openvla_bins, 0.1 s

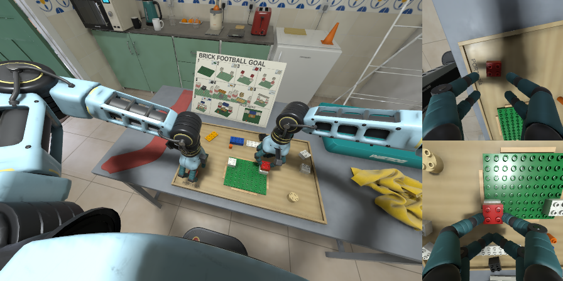R 217 75 552, -1 62 78, -97 -20 14, 25, tips 19 -20 130, 19 21 131, -19 5 126, -19 -5 126. L -59 108 519, 0 61 79, 43 -72 55, 43, tips 19 29 131, 19 -30 130, -19 -30 131, -19 30 131. Base. Camera 546, 0 -61 -79

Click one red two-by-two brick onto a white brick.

128 128 128 124 126 129 24 128 128 128 128 128 128 128 128 128 128 128 128 128 128 128 128 128 128 99 128 128 128 128 128 128 128 128 128 128 128 128 128 128 128
